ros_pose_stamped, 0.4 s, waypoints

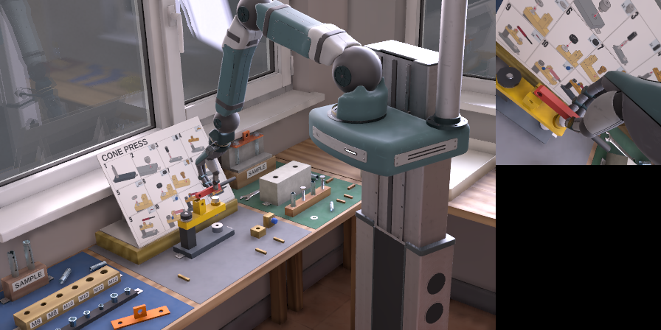R 213 -514 174, -10 17 -98, 32 -93 -19, 7, tips 15 34 124, 23 56 125, 6 57 125. Base. Camera 1033 1265 1070, -43 -81 -39, -87 49 -5
pose: {position: {x: 0.2131, y: -0.5142, z: 0.1744}, orientation: {x: -0.981, y: -0.167, z: 0.034, w: 0.091}}
gripper: {position: 0.0073}
thumb: {thumb_x: 0.0154, thumb_y: 0.0343, thumb_z: 0.1241}
index: {index_x: 0.0232, index_y: 0.0564, index_z: 0.1250}
middle: {middle_x: 0.0061, middle_y: 0.0569, middle_z: 0.1253}
base: {forward: 0.0000, left: 0.0000, turn_left: 0.000}

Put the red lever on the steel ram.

pose: {position: {x: 0.2147, y: -0.5182, z: 0.1679}, orientation: {x: -0.981, y: -0.169, z: 0.038, w: 0.090}}
gripper: {position: 0.0000}
thumb: {thumb_x: 0.0164, thumb_y: 0.0472, thumb_z: 0.1200}
index: {index_x: 0.0224, index_y: 0.0501, index_z: 0.1229}
middle: {middle_x: 0.0057, middle_y: 0.0514, middle_z: 0.1226}
base: {forward: -0.0001, left: 0.0000, turn_left: 0.000}
